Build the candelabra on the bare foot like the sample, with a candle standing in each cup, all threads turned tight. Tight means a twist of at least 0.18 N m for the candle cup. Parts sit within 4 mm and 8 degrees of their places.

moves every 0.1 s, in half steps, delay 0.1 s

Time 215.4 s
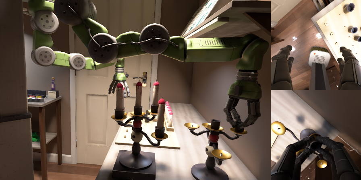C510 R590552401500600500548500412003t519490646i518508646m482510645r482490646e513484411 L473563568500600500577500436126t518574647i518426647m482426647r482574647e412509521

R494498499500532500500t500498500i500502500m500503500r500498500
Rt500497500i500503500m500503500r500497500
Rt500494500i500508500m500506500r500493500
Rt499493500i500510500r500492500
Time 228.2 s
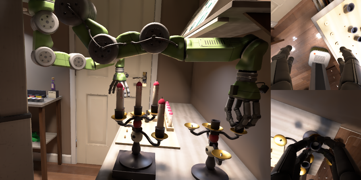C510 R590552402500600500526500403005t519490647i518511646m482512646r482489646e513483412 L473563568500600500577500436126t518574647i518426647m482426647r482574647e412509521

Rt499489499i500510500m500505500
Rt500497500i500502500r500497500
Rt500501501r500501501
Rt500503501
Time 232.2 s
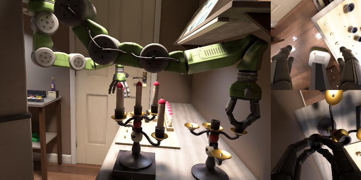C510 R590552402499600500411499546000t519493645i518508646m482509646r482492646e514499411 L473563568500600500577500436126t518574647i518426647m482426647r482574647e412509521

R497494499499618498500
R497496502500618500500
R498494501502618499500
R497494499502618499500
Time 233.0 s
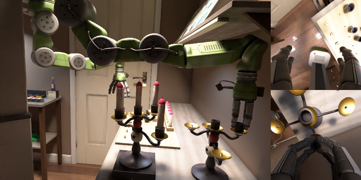C510 R590552402500600500554500584000t519493645i518508646m482509645r482492646e513492412 L473563568500600500577500436126t518574647i518426647m482426647r482574647e412509521

R497496499500618500500
R497496499502618499500
R497494499502618499500
R497496499500618500500
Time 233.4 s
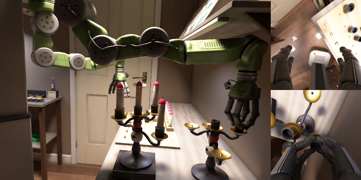C510 R590552402500600500598500517000t519493645i518508645m482509645r482492646e513487412 L473563568500600500577500436126t518574647i518426647m482426647r482574647e412509521

R497496499500618500500
R497494499500618500500
R497496499500618500500
R497496499500618500500t499503498i500494497m500494497r500507496
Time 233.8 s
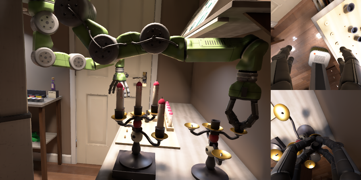C510 R590552402500600500585500447000t519492645i518508645m482509645r482492646e513484412 L473563568500600500577500436126t518574647i518426647m482426647r482574647e412509521

R496496501500612500500t499495500i500503500m500503500r500498499
R496496501499576498500t499490501i500510501m500509501r500491500
R496496501499532498500t499489501i500512501m500510501r500490501
R497496502t500491501i500511501m500510501r500490501
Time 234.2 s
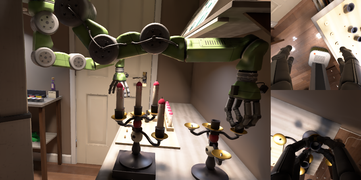C510 R590552401500600500527500404011t518485646i518513646m482513646r482487646e513484412 L473563568500600500577500436126t518574647i518426647m482426647r482574647e412509521

Rt500497501i500505501m500504501
Ri500501500m500501500r500498500
Rt500501500r500501500
hold
hold
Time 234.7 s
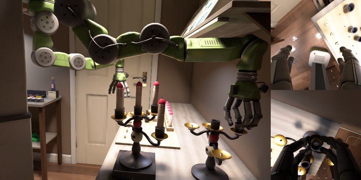C510 R590552402500600500526500404023t518481647i518519647m482519647r482480647e513484412 L473563568500600500577500436126t518574647i518426647m482426647r482574647e412509521

R496498501500454500500
R496498501500408500500
R496498501500384500500
R496498501500384500500
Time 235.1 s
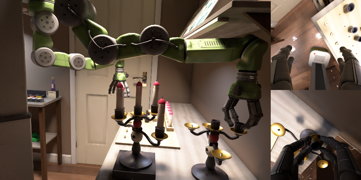C510 R590552402500600500562500422023t518481647i518519646m482519646r482481647e513485412 L473563568500600500577500436126t518574647i518426647m482426647r482574647e412509521

R497498499500382500500
R497498499500382500500
R496498501500382500500
R496498501500384500500
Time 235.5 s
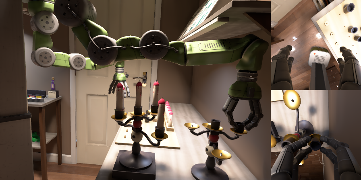C510 R590552402500600500599500483023t518481647i518519646m482519646r482481647e513489412 L473563568500600500577500436126t518574647i518426647m482426647r482574647e412509521

R496496501500384500500
R497496499500382500500
R497498499500382500500
R496498501500382500500
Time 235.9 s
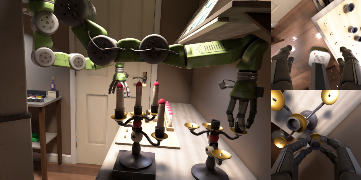C510 R590552402500600500573500569023t518481647i518519646m482519646r482481647e513492412 L473563568500600500577500436126t518574647i518426647m482426647r482574647e412509521

R496498501502382499500
R496498501500384500500
R497498499499382498500
R496496501499382498500
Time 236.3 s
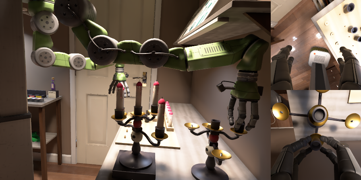C510 R590552402500600500499500600023t518481647i518519646m482519646r482481647e513496411 L473563568500600500577500436126t518574647i518426647m482426647r482574647e412509521

R496498501500382500500
R496498501500382500500
R497498499500382500500
R497496499499382498500
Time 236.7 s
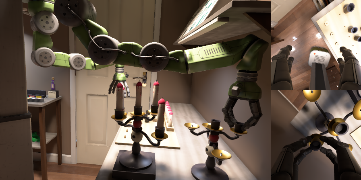C510 R590552402500600500425499566023t518481647i518519646m482519646r482481647e514499411 L473563568500600500577500436126t518574647i518426647m482426647r482574647e412509521

R498496501501384497500
R497498502500384500500t500503500i500498500m500497500r500503500
R496498501500384500500t500505500i500495500m500495500r500505500
R496498501500390500500t500505500r500505500
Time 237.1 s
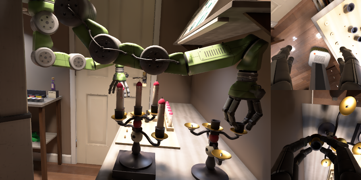C510 R590552402500600500401500490020t518482647i518519646m482518646r482482647e514501411 L473563568500600500577500436126t518574647i518426647m482426647r482574647e412509521

R497496499502428499500t500505500i500495500m500495500r500505500
R497496499500470500500t500505500i500495500m500495500r500505500
Rt500505500i500495500m500498500r500505500e504524499
R496498501499508498500t500505500i500495500m500501500r500505500
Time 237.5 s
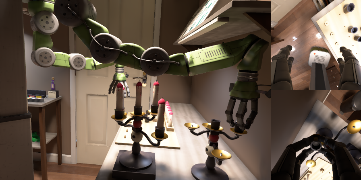C510 R590552402499600500414500450008t518488647i518513647m482513647r482488647e515502411 L473563568500600500577500436126t518574647i518426647m482426647r482574647e412509521

R496498501499546498500t500502499i500499499m500498499r500502499
R496498501500588500500t500504498i500494497m500492497r500506497
R496498501500612500500t500507496i500490495m500487495r500510495
R496496501500618500500t500509496i500488495m500486495r500512495
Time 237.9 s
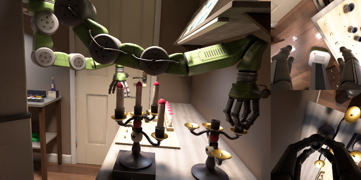C510 R590552402500600500403500477004t518490647i518510646m482512646r482490646e514502412 L473563568500600500577500436126t518574647i518426647m482426647r482574647e412509521

R496496501500618500500m500488495
R497496499500618500500r500512495
R497496499500618500500
R497496499500618500500
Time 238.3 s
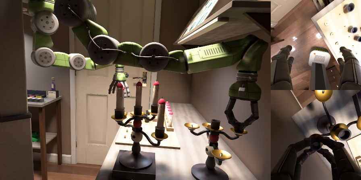C510 R590553402500600500424500565000t519492646i518508645m482509646r482492646e514499412 L473563568500600500577500436126t518574647i518426647m482426647r482574647e412509521

R496496501500618500500r500511495
R496496501500618500500
R497496499500618500500
R498496501500616500500
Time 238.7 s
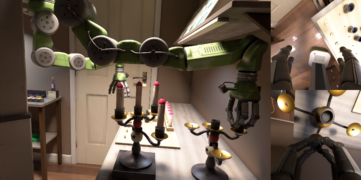C510 R590553402500600500487500599000t519493646i518508645m482509646r482492646e513495412 L473563568500600500577500436126t518574647i518426647m482426647r482574647e412509521

R497496499500618500500
R498496501500618500500
R497496499500618500500
R497496499500616500500
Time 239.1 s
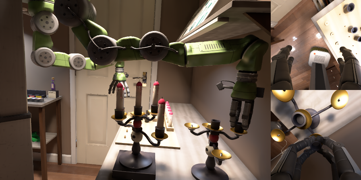C510 R590553402499600500571500570000t519492646i518508645m482509645r482492646e513490412 L473563568500600500577500436126t518574647i518426647m482426647r482574647e412509521

R497496499500618500500
R497496499500618500500
R497496499500618500500
R497496499500618500500
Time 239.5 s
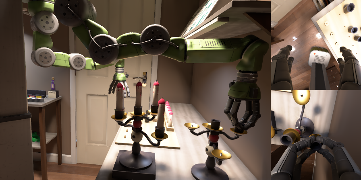C510 R590553402499600500600501495000t519492646i518508645m482509645r482492646e513485412 L473563568500600500577500436126t518574647i518426647m482426647r482574647e412509521

R497496499499618498500
R497496499499618498500t499505498i500492497m500492497r500508497
R497496499500616500500t500502499i500497499m500497499r500503499
R497496499500610500500t500499500i500501500m500501500r500499500
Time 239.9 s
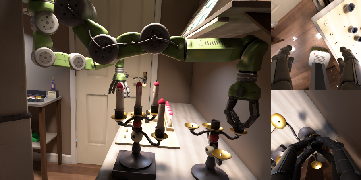C510 R590553402500600500564500423000t519492646i518508645m482509646r482492646e513484412 L473563568500600500577500436126t518574647i518426647m482426647r482574647e412509521

R497496499500572500500t500499500i500501500m500501500
R497496502500530500500t500499500i500502500m500502500r500499500
Rt500498500i500503500m500503500r500498500e498556501
Rt500494500i500507500m500506500r500494500
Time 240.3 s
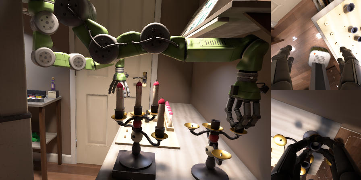C510 R590552402499600500526500403004t519490646i518510646m482511646r482489646e513484411 L473563568500600500577500436126t518574647i518426647m482426647r482574647e412509521

Rt499490499i500510500m500510500r500491499
Rt499492500i500510501r500491500
Rt499496500i500504501m500504501r500494500
Rm500500501r500499501e497556499
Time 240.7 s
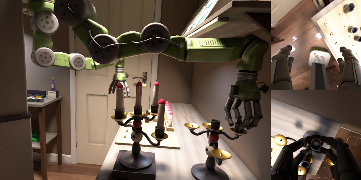C510 R590552402499600500526500403023t519481646i518520646m482520646r482481646e514484412 L473563568500600500577500436126t518574647i518426647m482426647r482574647e412509521

hold
Rt500501500
R496498501500492500500e500512500 Le503498501
R497498499499454498500
R496498501499414498500
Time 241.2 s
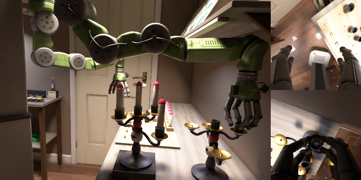C510 R590552402499600500528500404022t518481646i518519647m482519647r482481647e513484412 L473563568500600500577500436126t518574647i518426647m482426647r482574647e412509521

R497496499499390498500
R494498499500384500500
R496498501500384500500
R496498501500384500500
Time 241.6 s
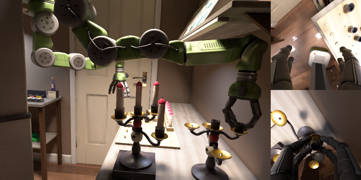C510 R590552402500600500583500444022t518481646i518519647m482519647r482481647e513489412 L473563568500600500577500436126t518574647i518426647m482426647r482574647e412509521

R497498499499384498500
R497498499499384498500
R497496499498384501500
R496498501498384501500
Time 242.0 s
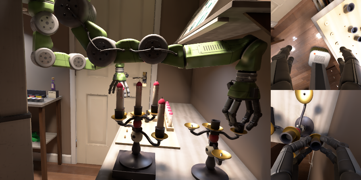C510 R590552402501600500598499522022t518481646i518519647m482519647r482481647e512493412 L473563568500600500577500436126t518574647i518426647m482426647r482574647e412509521

R496498501500384500500
R496498501500384500500
R497496499499382498500
R497496499499384498500t500502501i500497500m500497500r500503500
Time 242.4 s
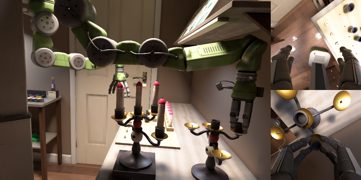C510 R590552402500600500550500586022t518481646i518519647m482519647r482481647e513496412 L473563568500600500577500436126t518574647i518426647m482426647r482574647e412509521

R494498499498384501500t500504501i500495500m500494500r500505500
R496498501498392501500t500505500i500495500r500505500
R497498502500428500500t500506500i500495500m500494500r500506500
Rt500506500i500495500m500494500r500506500
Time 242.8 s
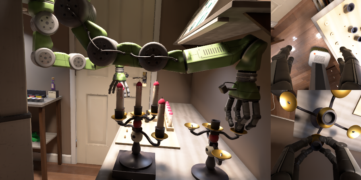C510 R590552401500600500481500598016t518484647i518516647m482516647r482484647e513499412 L473563568500600500577500436126t518574647i518426647m482426647r482574647e412509521

Rt500505500i500495500m500494500r500506500
R496498498500508500500t500506500i500495500m500494500r500506500
R497498499500550500500t500507499i500499499m500493499r500501499
R497498499500596500500t500504498i500496498m500494497r500505498
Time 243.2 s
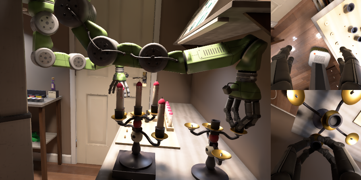C510 R590552402501600500462500593006t518490647i518511647m482511648r482490647e513499411 L473563568500600500577500436126t518574647i518426647m482426647r482574647e412509521

R496498501500620500500t500506497i500491496m500489495r500509496
R496496501502626499500t500509495i500486494m500485492r500514494
R496496501502626499500i500486494
R497496499502628499500t499509496i500486494m500485493r500514494
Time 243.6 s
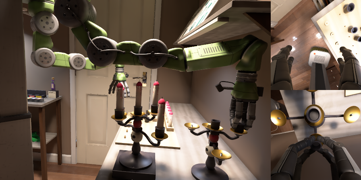C510 R590553402500600500535500594001t519492647i518509646m482509647r482492646e513496412 L473563568500600500577500436126t518574647i518426647m482426647r482574647e412509521

R497496499500628500500
R497496499500626500500r500513494
R497498499502626499500i500488495
R497498499502626499500
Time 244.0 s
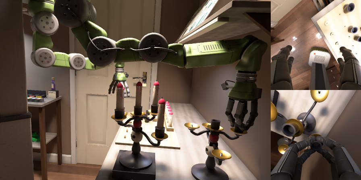C510 R590553402500600500595500531000t519493646i518509646m482508646r482493646e513491412 L473563568500600500577500436126t518574647i518426647m482426647r482574647e412509521

R497498499502628499500
R497498499500624500500
R497498499500612500500
R497498499502596499500
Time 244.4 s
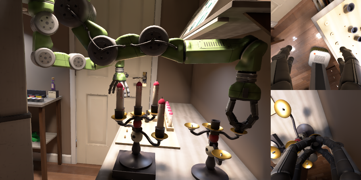C510 R590553402501600500589500455000t519493646i518508646m482508646r482493646e513485412 L473563568500600500577500436126t518574647i518426647m482426647r482574647e412509521

R497498499502576499500t499506497i500492497m500490496r500509496
R496498501500558500500t499507497i500492497m500488495r500510496
R496498501500542500500t499508496i500491496m500487494r500511495
R496498501500530500500i500490495m500486494r500512495
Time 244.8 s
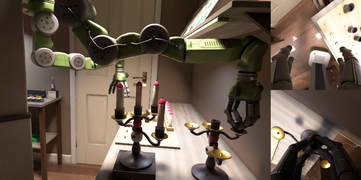C510 R590553401500600500542500409000t519493646i518505645m482508646r482494646e513484412 L473563568500600500577500436126t518574647i518426647m482426647r482574647e412509521

R496496501500520500500t499508496
R496496501499514498500m500486494
Re501554502
Re503554501
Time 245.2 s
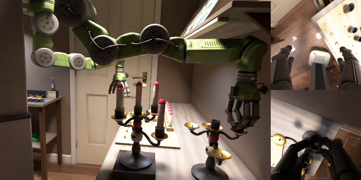C510 R590553401500600500528500404000t519494646i518505645m482508646r482495646e513485412 L473563568500600500577500436126t518574647i518426647m482426647r482574647e412509521

hold
R497498499502502499500
hold
hold
hold
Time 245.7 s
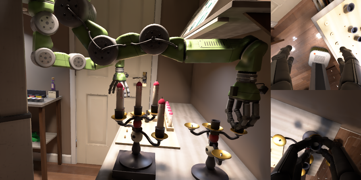C510 R590553401500600500527500404000t519494646i518505645m482507646r482495646e513485412 L473563568500600500577500436126t518574647i518426647m482426647r482574647e412509521

Rr500511495
Rt499502498i500497497m500493496r500505497
Rt499492500i500507500m500504499r500493500
Rt499486501i500515501m500512500r500485501
Rt499485501i500517502m500514500r500484501
Rt499488501i500517503m500514501r500482503
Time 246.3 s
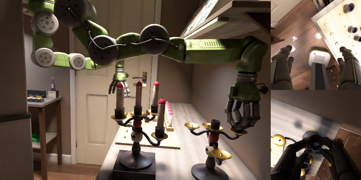C510 R590553401500600500527500404000t519491645i518506644m482509646r482494645e513485412 L473563568500600500577500436126t518574647i518426647m482426647r482574647e412509521

R497496502t500496500i500507501m500506500r500490501
Rt500501500i500501500m500501500r500498500
R496498501t500502500r500502500
hold
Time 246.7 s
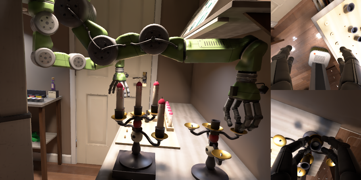C510 R590553402501600500526500403029t518478647i518523647m482522646r482476647e513485412 L473563568500600500577500436126t518574647i518426647m482426647r482574647e412509521

Ri500499500
hold
hold
R494480502500486500500t500499500i500501500m500501500r500499500e501508502 Le504498502
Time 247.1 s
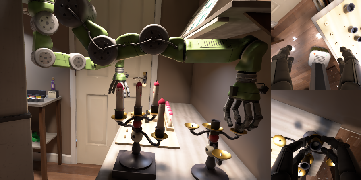C510 R590553401501600500526500403027t518479647i518521646m482522646r482479647e513485412 L473563568500600500577500436126t518574647i518426647m482426647r482574647e412509521

R493466504500468500500e499514503 Le504496502
R495462518500442500500
R499472537500422500500t500498500i500502500m500502500r500498500
R509486574500416500500t500498500i500502500r500498500
